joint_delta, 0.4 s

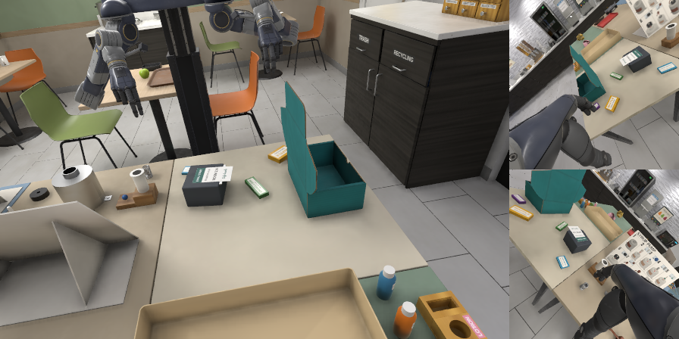R joints 42 52 -56 118 40 -101 27, 463 -150 997, 0 -1 -100, 96 27 0, 96, tips 15 -12 123, 23 106 124, 6 106 125, -10 40 66, -21 39 60. L joints 85 73 -60 121 70 -92 27, 405 336 1053, 0 0 -100, -100 -3 0, 81, tips 15 1 124, 24 -94 126, 6 -95 125, -10 -41 66, -21 -39 60. Torso joints 571. Base. Camera 1502 144 1363, -82 7 -57, 16 98 -11

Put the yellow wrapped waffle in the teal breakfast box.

R501499499500500500500500t500500500i500500500m500500500r500500500l500500499 L410447381381318603544482t500490501i500505500m500505500r500500498l500500499
